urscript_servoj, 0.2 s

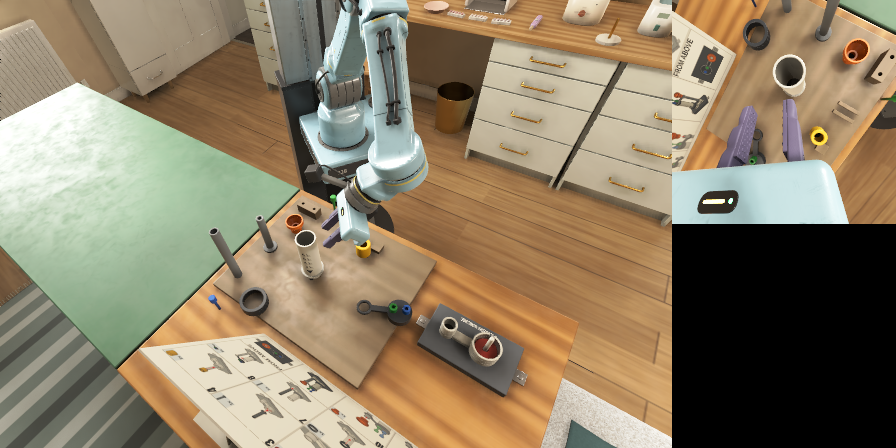R joints -2 33 -13 95 -60 73 -84, 556 -189 177, -15 -64 -75, -97 24 0, 32. Torso joints 476. Camera 978 -270 701, -62 14 -77, 31 95 -8
servoj([-0.0347, 0.5775, -0.2311, 1.6630, -1.0385, 1.2766, -1.4681])
rq_move(142)
set_torso([0.476])

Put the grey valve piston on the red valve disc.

servoj([0.0148, 0.5354, -0.2620, 1.7695, -1.0316, 1.2190, -1.4047])
